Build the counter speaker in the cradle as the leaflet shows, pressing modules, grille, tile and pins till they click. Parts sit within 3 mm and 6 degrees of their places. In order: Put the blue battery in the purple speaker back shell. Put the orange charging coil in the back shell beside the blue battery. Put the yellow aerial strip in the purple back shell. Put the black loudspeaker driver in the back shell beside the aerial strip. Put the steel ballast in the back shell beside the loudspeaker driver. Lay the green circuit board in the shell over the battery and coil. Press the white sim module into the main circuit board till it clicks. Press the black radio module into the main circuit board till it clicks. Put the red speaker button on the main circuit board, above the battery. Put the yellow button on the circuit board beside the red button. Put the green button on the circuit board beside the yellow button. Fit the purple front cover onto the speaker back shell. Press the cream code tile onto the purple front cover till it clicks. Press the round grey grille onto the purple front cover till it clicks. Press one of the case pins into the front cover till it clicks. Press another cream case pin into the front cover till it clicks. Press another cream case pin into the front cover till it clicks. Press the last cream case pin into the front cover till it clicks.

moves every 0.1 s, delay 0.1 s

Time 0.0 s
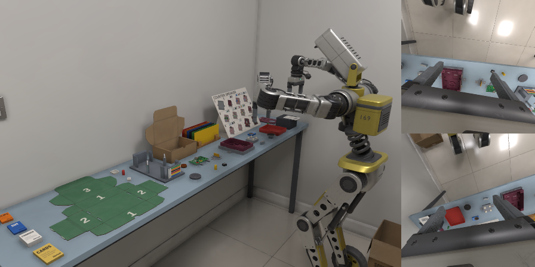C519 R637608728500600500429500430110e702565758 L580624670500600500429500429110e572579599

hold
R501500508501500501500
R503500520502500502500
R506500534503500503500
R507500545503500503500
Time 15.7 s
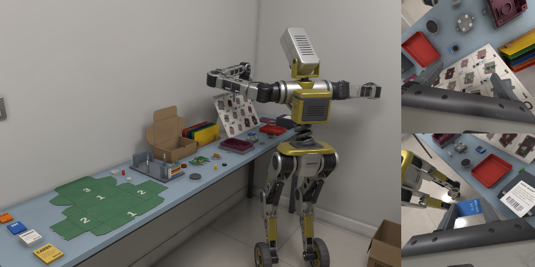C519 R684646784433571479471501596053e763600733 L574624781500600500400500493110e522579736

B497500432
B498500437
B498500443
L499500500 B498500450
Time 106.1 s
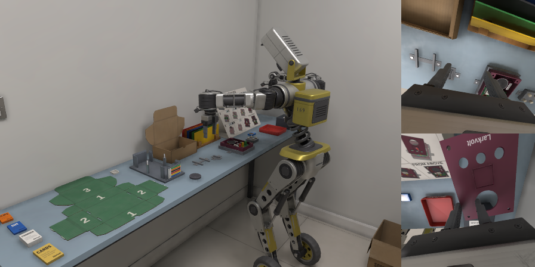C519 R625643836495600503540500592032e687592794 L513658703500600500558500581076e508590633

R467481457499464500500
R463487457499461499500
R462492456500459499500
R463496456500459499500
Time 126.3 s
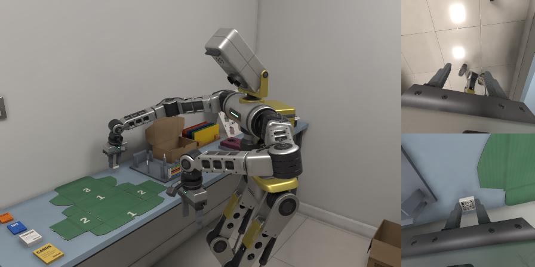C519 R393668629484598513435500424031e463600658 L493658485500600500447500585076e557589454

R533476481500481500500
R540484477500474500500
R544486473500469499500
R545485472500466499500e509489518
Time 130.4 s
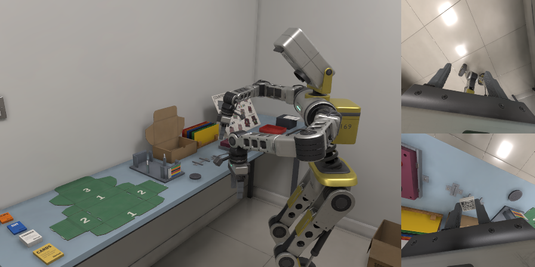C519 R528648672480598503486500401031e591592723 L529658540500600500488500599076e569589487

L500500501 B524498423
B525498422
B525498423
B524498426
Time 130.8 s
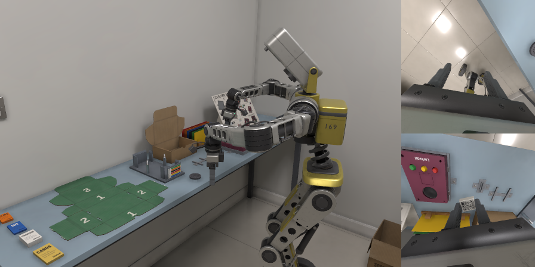C519 R537648697482598507463500407031e611592732 L507658569500600500511500599076e533589508

B522499430
B520499435
B518499443
B515499452
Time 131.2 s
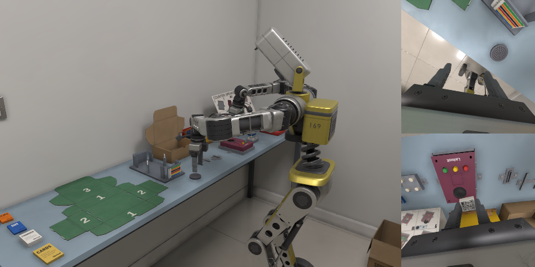C519 R550648717483598511445500417031e628592736 L494658598500600500532500595076e508589532

L500500499 B512500462
R499500499 B509500472
B505500484
R499500499500499500500 L500500499
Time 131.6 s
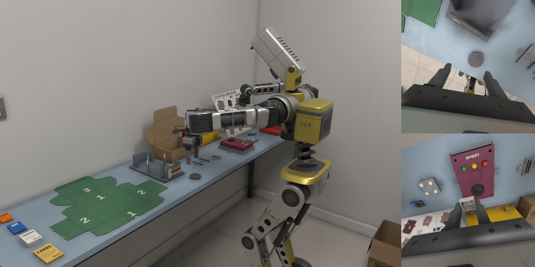C519 R557648726485598513436500423031e636592737 L490658614500600500541500591076e498589544

hold
hold
hold
hold
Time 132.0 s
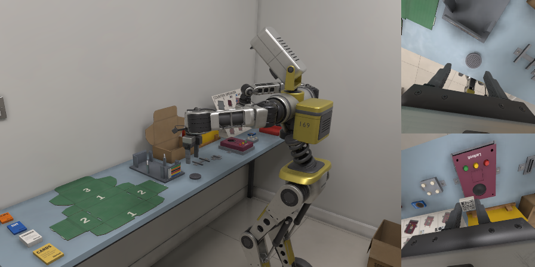C519 R557648726485598513437500423031e636592737 L490658614500600500542500591076e499589544

hold
R499511488 L502510503505507508500
R498522477 L505519507509514517500
R497528473 L507524509512516519500
R497530477 L506525509512515517500
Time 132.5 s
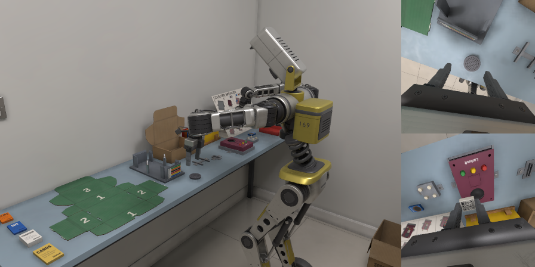C519 R557654720485598513437500423031e633595737 L491663616484598509553500585076e500592540

R498532486 L505527506508510511500
R499530494 L503527503504504504500
R500519499 L501518501
hold
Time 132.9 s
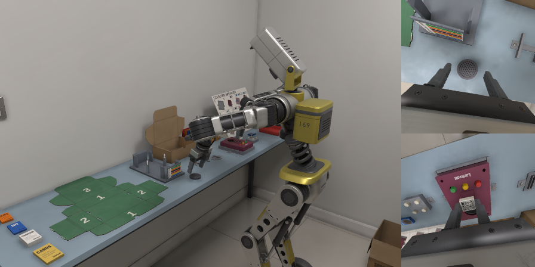C519 R556667715485598513437500423031e630601736 L493675618474594522563500578076e501596540

hold
hold
R500501500500499500500 L499503501
R500502499 L499506501500500501500
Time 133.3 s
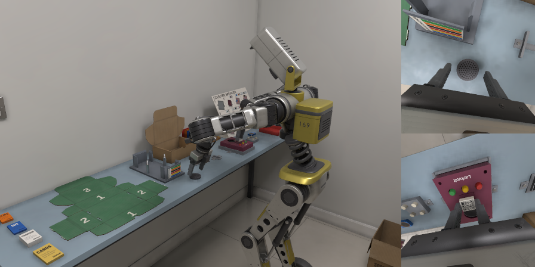C519 R556667715485598513437500423031e630601736 L493675618474594522563500578076e501596540

R500504499500499500500 L500510501
R500505499 L500511500
R500505500 L500509500
R500504500 L500506500
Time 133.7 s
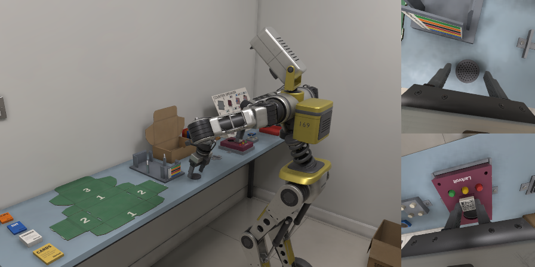C519 R556669714484598512438500422031e630602736 L493680618473594522563500578076e500598541

R500503500
R500502500
R500502500
L500500500500500500460
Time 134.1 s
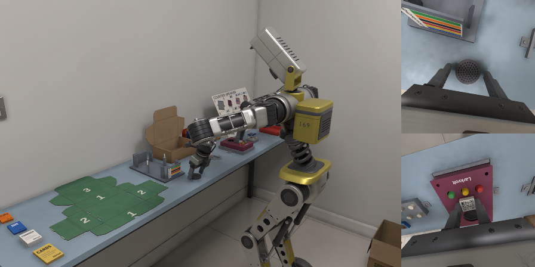C519 R556670714484598513438500422031e630602736 L493681618473594522563500578076e500598542

L500500500500500500460
L500500500500500500460
L500500501500500500490
L500500501500500500490
L500500500500500500490
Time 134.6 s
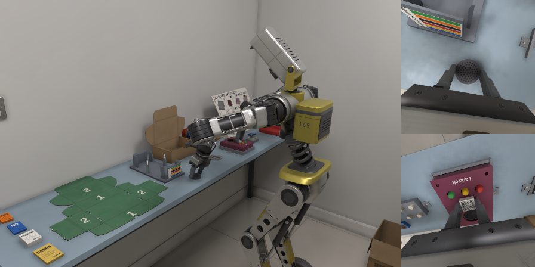C519 R556670714484598513438500422031e630602736 L493681618473594522563500578055e500598542

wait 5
R500505500
R500509500
R500512500
R501514500
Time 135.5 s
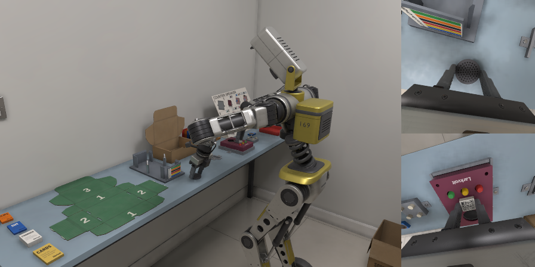C519 R556670714484598513438500422031e630602736 L493680618473594522563500578055e500598542

hold
hold
R500509500
R500505500
R500503500 L499500501
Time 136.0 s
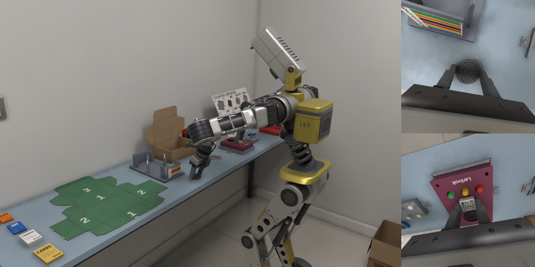C519 R556670715484598513438500422031e630602736 L493681618473594522563500578055e500598542

R500502500
hold
hold
R500501500500500500510 L501487502
L503475506e499489499
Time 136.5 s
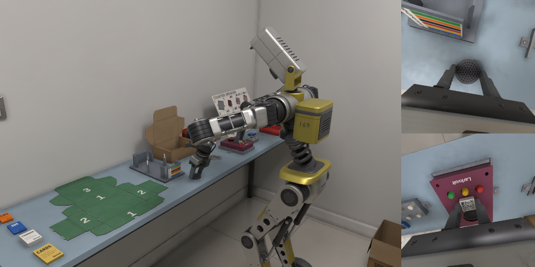C519 R556671714484598513438500422041e630602736 L493679619473594522563500578055e500598541

R500500500 L510474520499502500500
R500498500 L518479535499504500500
R500488501 L523487544500504500500
R503478503499502499494 L524493547500504500500
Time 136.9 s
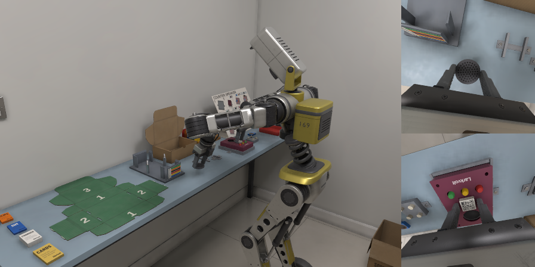C519 R556669715484598513438500422041e630601736 L499669632474594522566501575055e495596553

R511478512498507498500 L525496548500504500500e488502557
R519486522497514497489 L525495548501505500500e493499556
R528494531496523496500 L525495548501505500500
R534500537494531495500 L525496548500505500500
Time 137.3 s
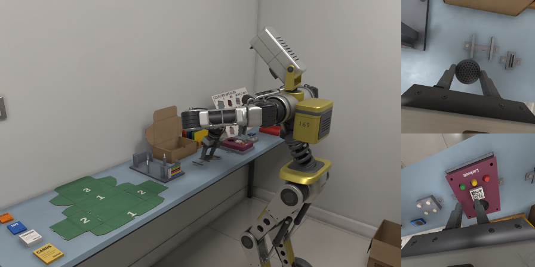C519 R566662725492599511419500441028e638598736 L511667655475594525572501570055e491596578

R536503540493535496500 L525495549500505500500
R536504540493534497500 L525495549501505500500e510502550
R531508534494527498500 L525496548501505500500e514501549
R523513526495519499500 L525495548501505500500e517499547
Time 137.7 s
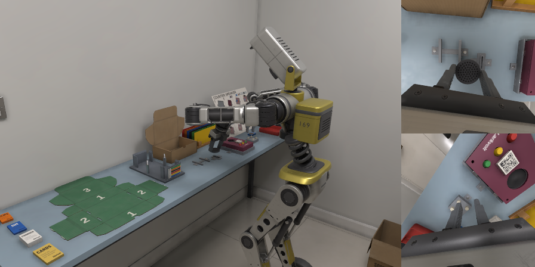C519 R579664740499600503402500479028e650597735 L521665674477594526576501565055e495597601

R514520515497510499500 L525495548500505500500
R506523507499504499500 L525495548500505500500
R501516502 L525495548501505500500
R499506500 L525496547501505500500
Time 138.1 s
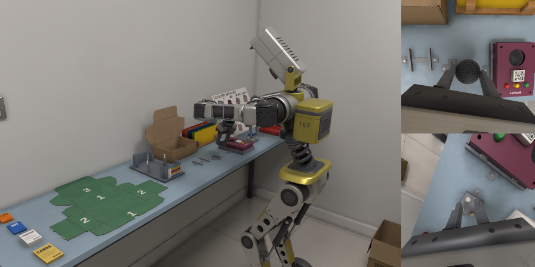C519 R582672744500600500401500489028e652599735 L532663695479594528581501559055e505598620

L525496547501504500500
L525496548501504500500
L523499546500504500500
L521503541500504500500
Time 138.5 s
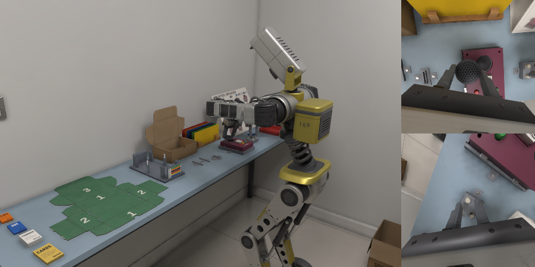C519 R582672744500600500401500489028e651600735 L542662716481594528584501554055e521599636

L513511527501503500500
L505516512
L500512503
hold
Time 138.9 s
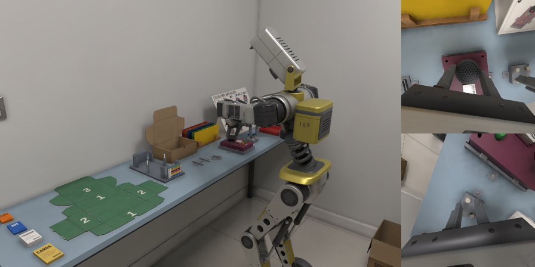C519 R582672744500600500401500489028e651600735 L546667723482594530586500552055e530603641

hold
hold
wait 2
R501503499 L499502499
R501507499499500501500 L499504498
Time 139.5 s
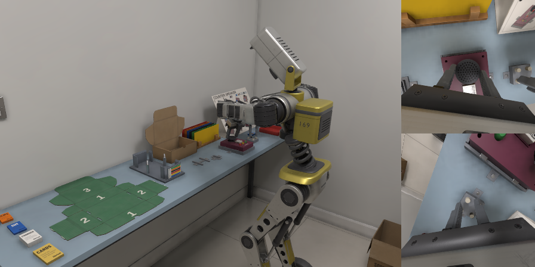C519 R582672744500600500401500489028e652600735 L546667723482594530586500552055e530603641

R501511499 L499505499
R500513500500500500500 L499505500
R500511500 L500505500
R500507499e496499501 L500505500
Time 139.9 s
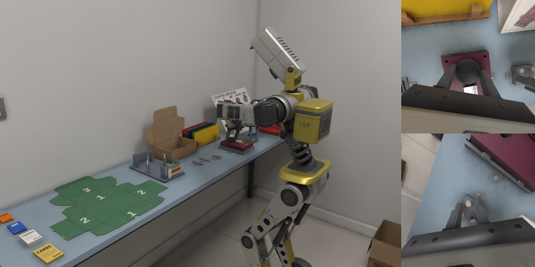C519 R583677744500600500401500489028e651601735 L546669723482594530586500552055e530604641

L500504500
R499500500 L500503499
hold
L500502500
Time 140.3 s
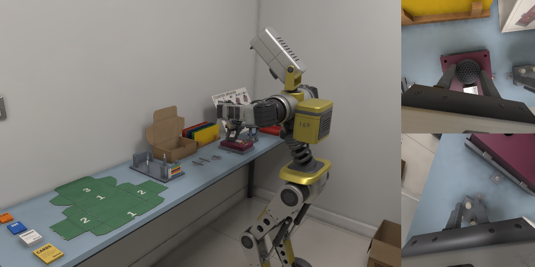C519 R583678744500600500401500489028e651601735 L546670723482594530586500552055e530605641

R500500500500500500472
hold
hold
hold
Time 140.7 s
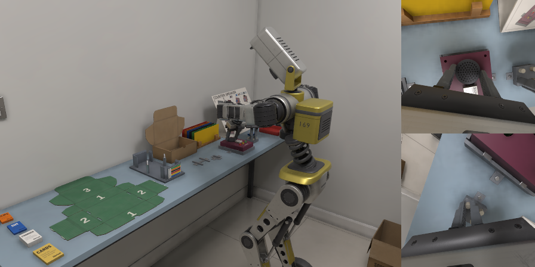C519 R583678744500600500401500489011e651601735 L546670723482594530586500552055e530605641

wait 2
L500506500
L501509499
L501512499
L501514499
L500515499
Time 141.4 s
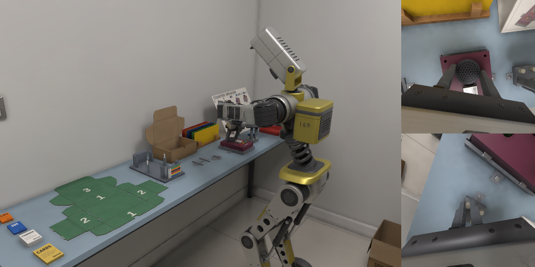C519 R583678743500600500401500489011e651600735 L546670723481593531586500552055e530605641

L500514499
L500510499
L500506499
L501504499
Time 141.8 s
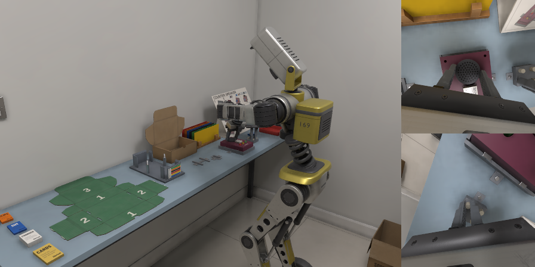C519 R583678743500600500401500489011e651601735 L546670723481593531586500552055e530605641

L501503499
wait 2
L500508499
L500512499
L500516499
L500519499
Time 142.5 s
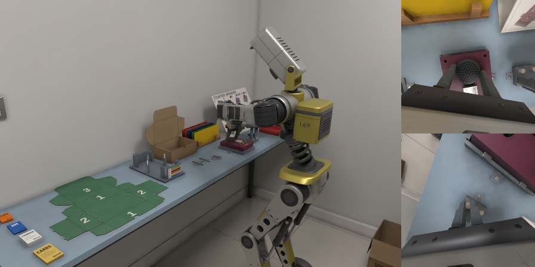C519 R583678743499600500401499489011e651600735 L546670723481593531586500552055e530605641

L500520499
L501518499
L501512499
L501507499
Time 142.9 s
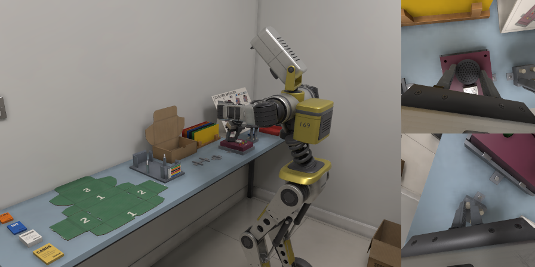C519 R583678743500600500401500489011e651601735 L546670723481593531586500552055e530605640

L501504499
L501502500
hold
hold
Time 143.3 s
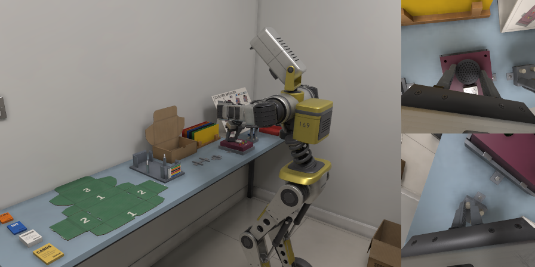C519 R583678743500600500401500489011e651601735 L546671723481593530586500552055e530605641

L501501499499500499511
L501500499
L500500500
R500498500 L499498500500500500500
